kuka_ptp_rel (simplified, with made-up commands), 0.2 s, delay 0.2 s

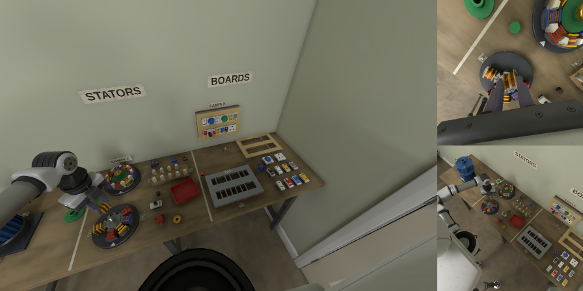R joints -90 99 95 107 83 83 -72, 626 293 110, -1 1 -100, 83 -56 -1, 24. Torso joints 623. Base. Camera 249 -26 640, 69 -23 -68, -32 -95 0

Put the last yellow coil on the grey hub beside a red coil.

PTP_REL {A1 0.57, A2 -0.24, A3 0.67, A4 0.34, A5 0.62, A6 -0.48, A7 -2.79}
GRIP(0.2)
